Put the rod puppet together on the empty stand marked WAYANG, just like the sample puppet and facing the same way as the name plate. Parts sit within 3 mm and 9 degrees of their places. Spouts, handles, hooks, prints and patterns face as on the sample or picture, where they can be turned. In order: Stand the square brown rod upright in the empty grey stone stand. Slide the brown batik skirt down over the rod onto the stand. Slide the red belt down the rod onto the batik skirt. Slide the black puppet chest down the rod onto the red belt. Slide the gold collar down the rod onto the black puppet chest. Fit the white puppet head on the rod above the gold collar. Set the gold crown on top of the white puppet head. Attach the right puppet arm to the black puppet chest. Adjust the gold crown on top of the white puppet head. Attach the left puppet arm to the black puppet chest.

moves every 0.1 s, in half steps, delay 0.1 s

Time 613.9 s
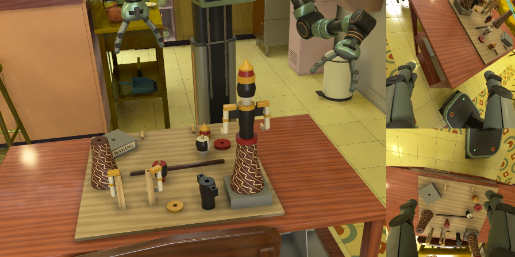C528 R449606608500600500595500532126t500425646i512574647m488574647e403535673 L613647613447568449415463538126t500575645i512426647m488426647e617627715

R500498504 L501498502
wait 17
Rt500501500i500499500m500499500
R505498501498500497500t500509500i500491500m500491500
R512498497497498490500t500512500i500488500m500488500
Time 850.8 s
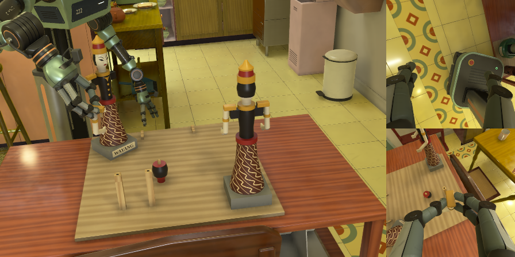C528 R432608493559580485474501404010t500486645i512514646m488513647e344580556 L432747758520595476473482406126t500575645i512426647m488426647e382622779

B508539463
B509545457
B511549453
B512553448
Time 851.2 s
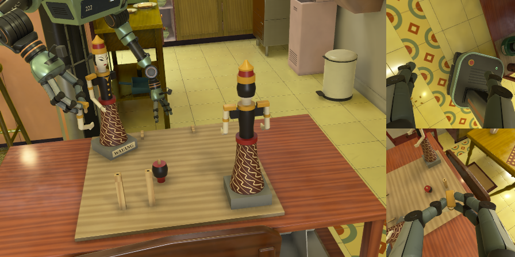C528 R420608501557580478463501407010t500486645i512514646m488513647e339580572 L449747764517595474462482409126t500575645i512426647m488426647e401622790

B514559443
B515562440
B516566436
B517569433
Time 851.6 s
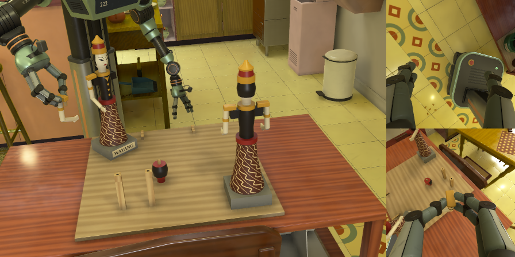C528 R406608513553580471451501413010t500486645i512514646m488513647e336580596 L472747769514595471450482415126t500575645i512426647m488426647e430622802

B517571432
B518573430
B518575427
B518575426
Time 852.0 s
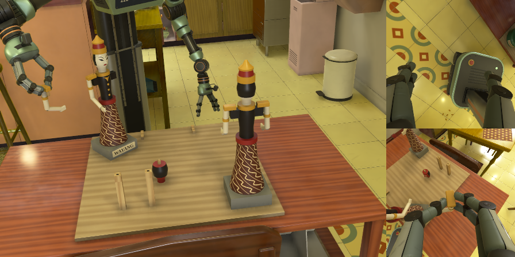C528 R388608535545580460433501426010t500486645i512514646m488513647e338580627 L508747770507595469433481428126t500575645i512426647m488426647e470622811

B519576426
B519576426
B519576427
B519576427
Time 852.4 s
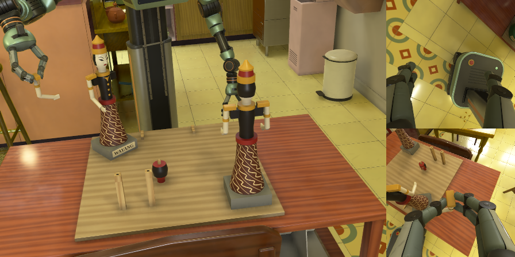C528 R376607558536579451419501442010t500486645i512514646m488513647e345580659 L543747764500595468419481444126t500575645i512426647m488426647e513622811

B518573430
B517570432
B516567434
B516566435
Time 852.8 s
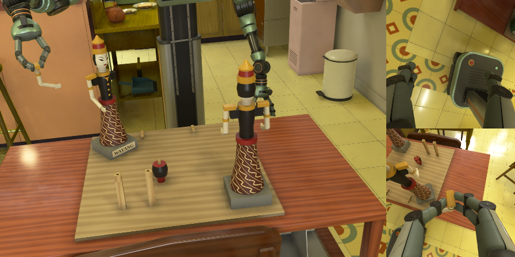C528 R371607580527580446410501456010t500486645i512514646m488513647e360580688 L570747753494595469411481459126t500575645i512426647m488426647e554622803

R500500500 B514562440
B513557446
B512554449
B511548453
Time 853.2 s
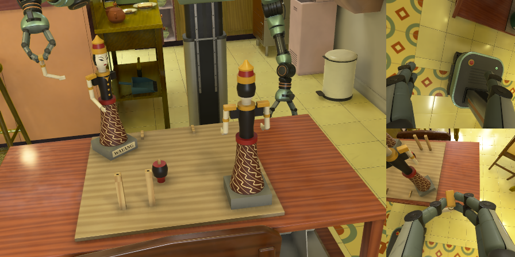C528 R368607604516580442403501475010t500486645i512514646m488513647e376580711 L597747736489595470405481477126t500575645i512426647m488426647e588622790

B509544457
B508537464
B507533469
Rt500513494i500488495 B505526475
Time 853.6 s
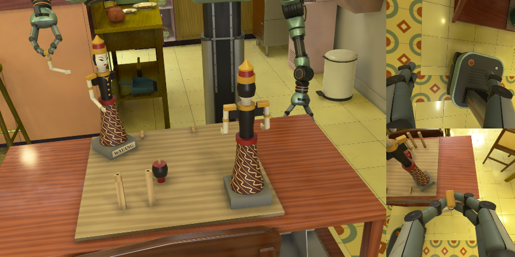C528 R368607619509580440401501486010t500486645i512514646m488513647e390580724 L611747723485595472403481488126t500575645i512426647m488426647e610622777

B504520480
B503513487
B502508493
hold
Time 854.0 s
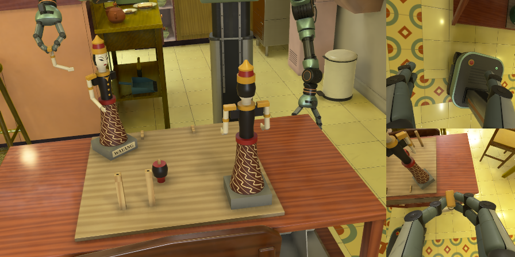C528 R369607625506580440400501491010t500486645i512513646m488513647e397580730 L617747717484595473402481493126t500575645i512426647m488426647e620622770

hold
hold
hold
hold
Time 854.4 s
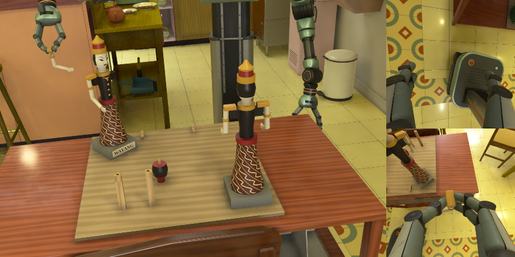C528 R369608625506580440400501491010t500486645i512513646m488513647e398580730 L617747717484595473402482493126t500575645i512426647m488426647e621622769

hold
R509492495503508501500
R514490489507516500500
R525496480512526500500
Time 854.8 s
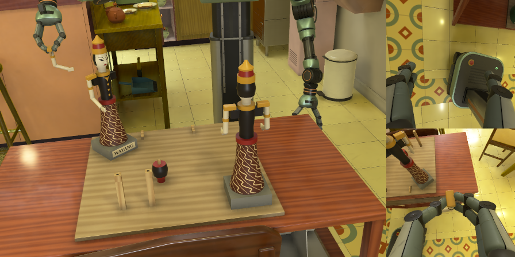C528 R369607625505580440400501493010t500486645i512513646m488513647e398580730 L617747717484595473402481493126t500575645i512426647m488426647e621622769

R536506474512534500500
R550516467509538499500
R561522465507540500500
R573522465503540501500
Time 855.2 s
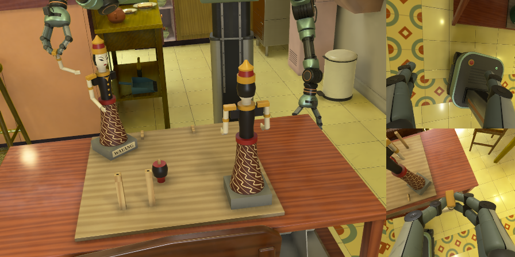C528 R375609620493584447401501515010t500486645i512513646m488513647e403589721 L617747717484595473402482493126t500575645i512426647m488426647e621622769

R581520465498538501500
R594516462495538503500
R602510459493538504500
R605500457490538506500
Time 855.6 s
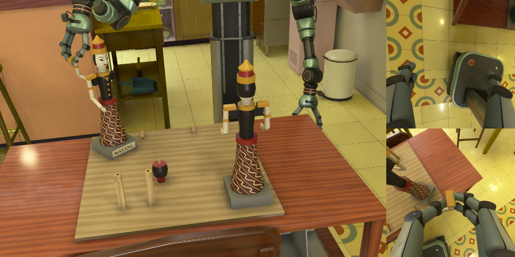C528 R394614611476584451410500544010t500486645i512513646m488513647e415602710 L617747717484595473402482493126t500575645i512426647m488426647e621622769

R607490456488536507500
R607480453488534507500
R605472453489532509500
R593468453490528511500
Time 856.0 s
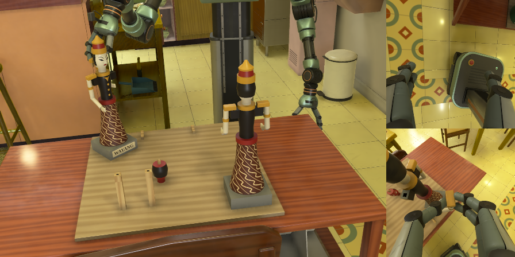C528 R415612601461579452424501565010t500486645i512513646m488513647e440614694 L617747717484595473402482493126t500575645i512426647m488426647e621622769

R581470456494526509500
R559476462496520505500
R536484471498512504500
R512492486499506503500
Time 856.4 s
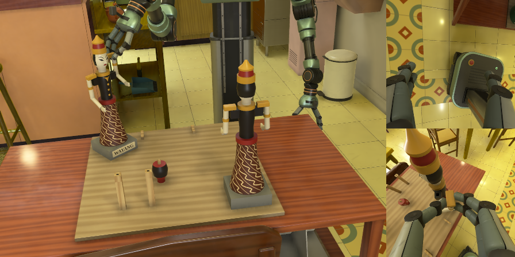C528 R430607592450575457435501576010t500486645i512513646m488513647e464612681 L618747716484595473402481493126t500575645i512426647m488426647e621622769

hold
hold
hold
R499498503
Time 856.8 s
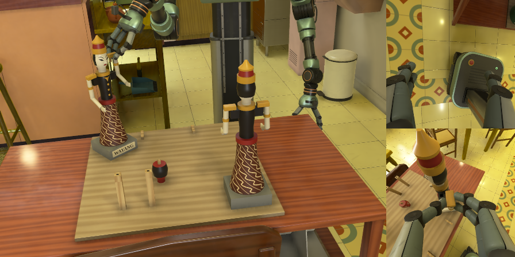C528 R430606591448574457437500577010t500486645i512513646m488513647e467610679 L618747717484595473402481493126t500575645i512426647m488426647e621622769

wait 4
R498498504
hold
hold
hold
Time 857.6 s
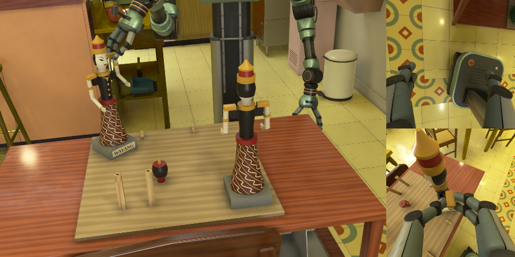C528 R430606591448574457437500577010t500486645i512513646m488513647e467610679 L618747717484595473402481493126t500575645i512426647m488426647e621622769

R499498503
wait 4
R502500492
R505504481501500497500
R507508470503500498500
R507510470503498498500
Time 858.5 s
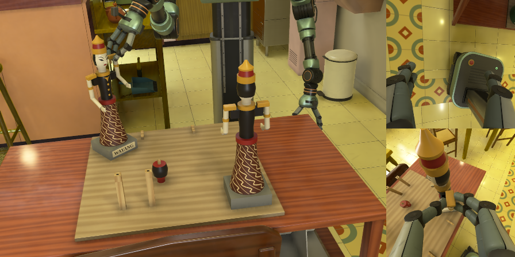C528 R431607589449575458437500577010t500486645i512513646m488513647e467609678 L618747717484595473402481493126t500575645i512426647m488426647e621622769

R505514478
R502516492
R500512500
hold
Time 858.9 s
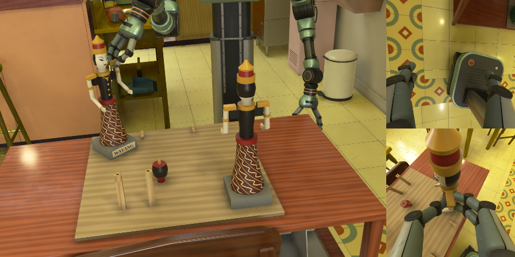C528 R432610584450576459436500577010t500486645i512513646m488513647e468607676 L618747716484595473402481493126t500575645i512426647m488426647e621622769

hold
hold
R498500501
R498504501
R499508503
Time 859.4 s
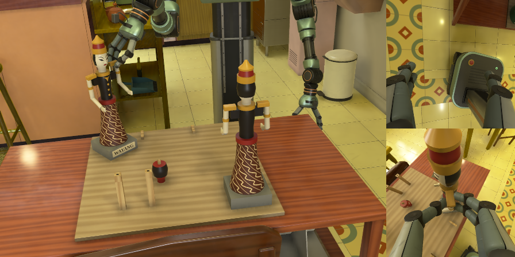C528 R432611584450576458436500577010t500486645i512513646m488513647e468607676 L618747717484595473402481493126t500575645i512426647m488426647e621622769

R499510503
R499508503500498500500
R498508501
R498508501
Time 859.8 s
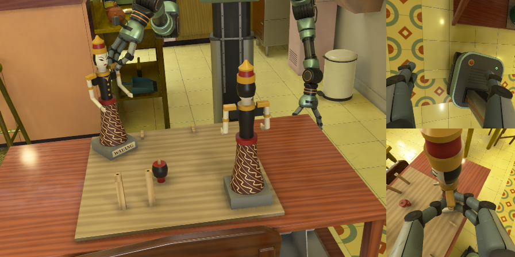C528 R432613584450576458435500576010t500486645i512513646m488513647e468608677 L618747717484595473402481493126t500575645i512426647m488426647e621622769

R499510503
R499508503500498500500
hold
hold
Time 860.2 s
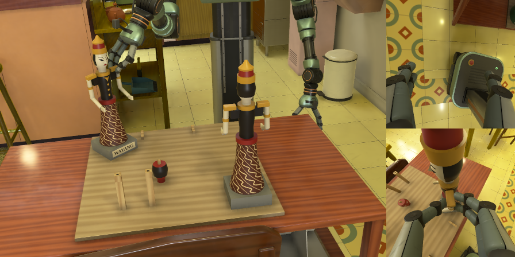C528 R431615584450576458435500576010t500486645i512513646m488513647e468609678 L618747717484595473402481493126t500575645i512426647m488426647e621622769

hold
Rt500507498i500494498m500494498
Rt500501500i500499500m500499500
Rt500498500i500502500m500501500
Rt500498500i500503500m500503500
Rt500497499i500504499m500504499
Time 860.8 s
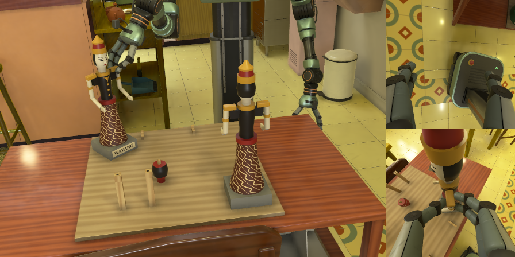C528 R431615584450576458435500576013t500484646i512515647m488514647e468609678 L618747717484595473402481493126t500575645i512426647m488426647e621622769

Rt500493500i500507500m500509500
hold
Rm500505500
hold
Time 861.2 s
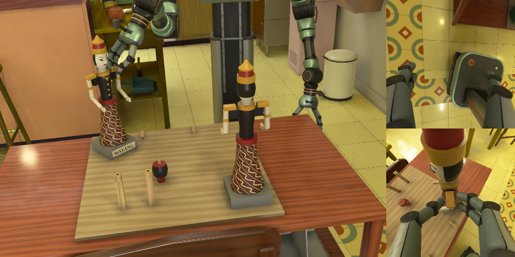C528 R431615584450576458435500576025t500479645i512520646m488521647e468609678 L618747717484595473402481493126t500575645i512426647m488426647e621622769

hold
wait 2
R504486507t500492500i500508500m500508500
R512472512t500485500i500515500m500515500
R519458519498500501500
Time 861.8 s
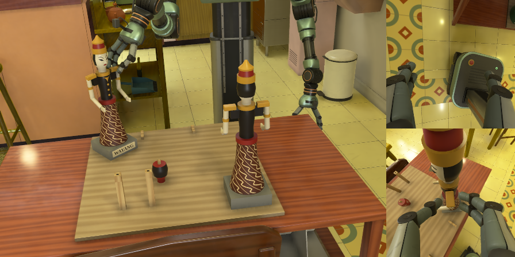C528 R432614584450576458435500576035t500473646i512525647m488525647e468609678 L618747717484595473402481493126t500575645i512426647m488426647e621622769

R524454525
R536450537496502505500
R546448545492502507500
R548454544492500507500
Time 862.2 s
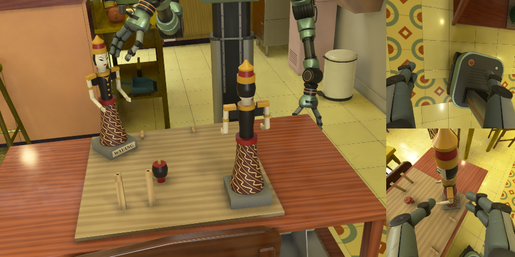C528 R438604590448574456435500576057t500462646i512536646m488537647e472609678 L617747717484595473402481493126t500575645i512426647m488426647e621622769

R536460532496500505500
R521476520
R508488509
R500496504500500500500
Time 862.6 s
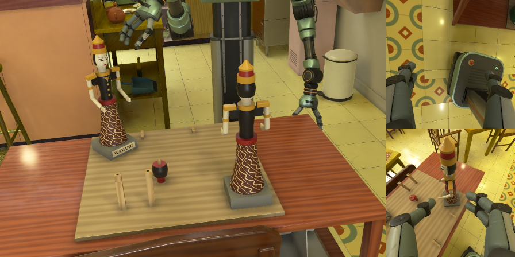C528 R445598595446571454435500576058t500462646i512537646m488537647e481611679 L618747717484595473402481493126t500575645i512426647m488426647e621622769

hold
hold
hold
hold
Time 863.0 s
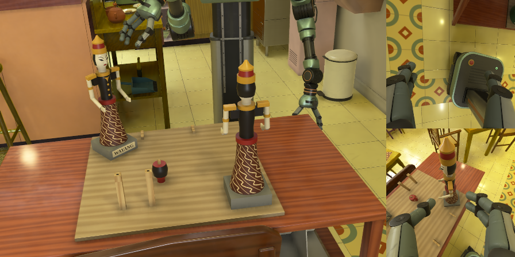C528 R445598595447571454435500576058t500462646i512537646m488537647e482611679 L618747717484595473402481493126t500575645i512426647m488426647e621622769

hold
hold
hold
hold
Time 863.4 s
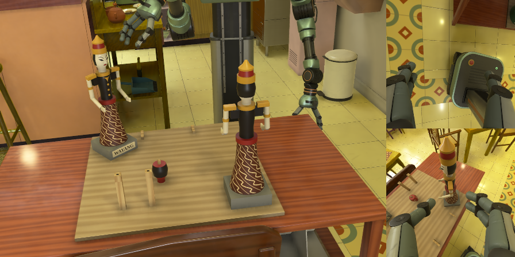C528 R445598595447571454435500576058t500462646i512537646m488537647e482611679 L618747717484595473402481493126t500575645i512426647m488426647e621622769

hold
hold
hold
hold
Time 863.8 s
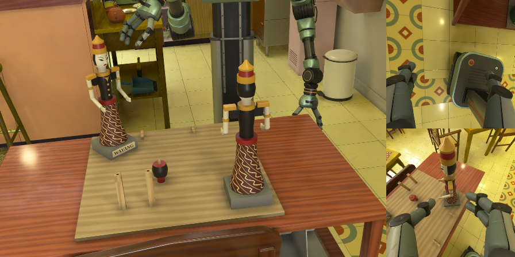C528 R445598595447571454435500576058t500462646i512537646m488537647e482611679 L618747717484595473402481493126t500575645i512426647m488426647e621622769

done
